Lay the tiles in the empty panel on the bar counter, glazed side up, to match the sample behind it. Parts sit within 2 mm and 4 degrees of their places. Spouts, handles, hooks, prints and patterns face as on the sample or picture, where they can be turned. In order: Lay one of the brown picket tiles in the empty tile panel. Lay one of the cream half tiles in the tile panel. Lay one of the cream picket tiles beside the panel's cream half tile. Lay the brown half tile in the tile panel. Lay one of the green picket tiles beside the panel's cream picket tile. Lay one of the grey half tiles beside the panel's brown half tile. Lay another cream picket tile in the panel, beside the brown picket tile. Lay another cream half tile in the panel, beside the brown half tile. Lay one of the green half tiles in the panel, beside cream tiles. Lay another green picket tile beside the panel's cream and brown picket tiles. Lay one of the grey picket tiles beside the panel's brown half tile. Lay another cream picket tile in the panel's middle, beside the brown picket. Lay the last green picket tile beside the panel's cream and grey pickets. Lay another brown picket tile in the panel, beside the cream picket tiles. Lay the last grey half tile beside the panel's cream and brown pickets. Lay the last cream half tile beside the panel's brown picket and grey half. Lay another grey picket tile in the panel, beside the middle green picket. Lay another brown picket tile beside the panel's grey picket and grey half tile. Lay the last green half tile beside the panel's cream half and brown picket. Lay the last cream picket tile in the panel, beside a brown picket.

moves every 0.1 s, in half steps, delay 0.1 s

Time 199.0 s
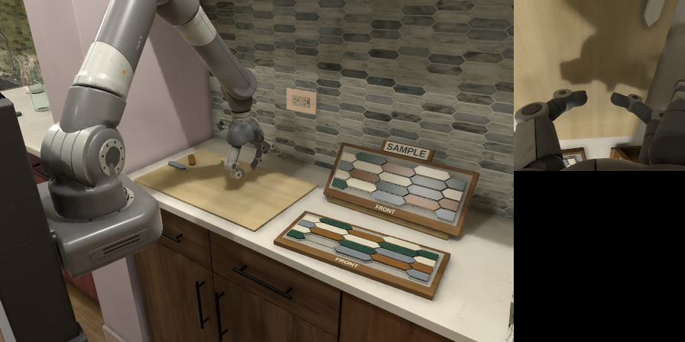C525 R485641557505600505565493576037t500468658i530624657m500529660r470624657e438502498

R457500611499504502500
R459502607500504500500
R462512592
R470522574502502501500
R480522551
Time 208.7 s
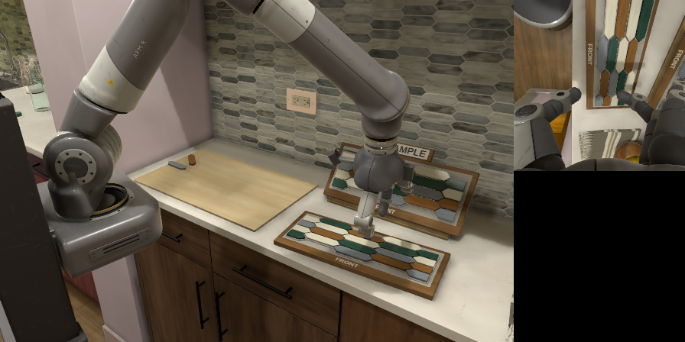C525 R559619441507599510555488583061t500457668i530622659m500541670r470624657e472495441

R565476428
R563480432
R561482435
R556486439
R551490443
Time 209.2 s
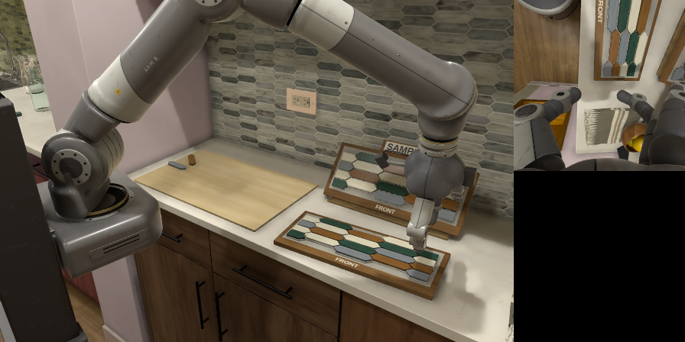C525 R577613422506599510555488583061t500457668i530622659m500541670r470624657e483504433

R545492451
R537494460
R525496474
R511498488
hold
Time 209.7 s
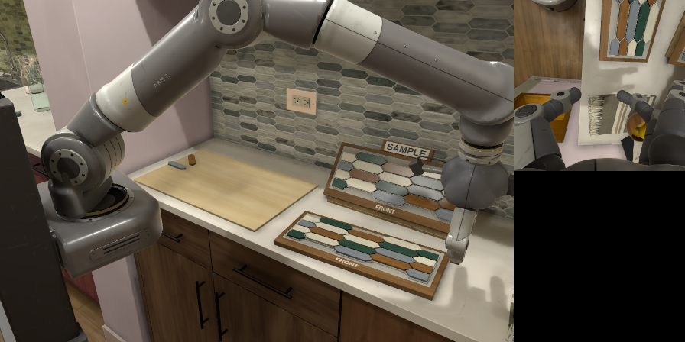C525 R587611411506599510555488583061t500457668i530622659m500541670r470624657e491513427

hold
hold
hold
hold
R500500500
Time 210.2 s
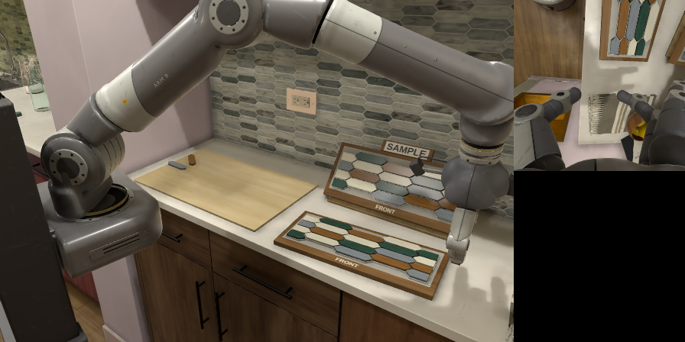C525 R587612411507599510555488583061t500457668i530622659m500541670r470624657e491513427

hold
hold
hold
hold
hold
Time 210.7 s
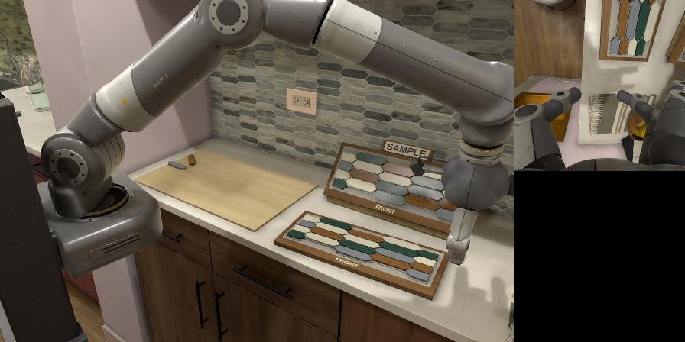C525 R587612411507599510555488583061t500457668i530622659m500541670r470624657e491513427

done
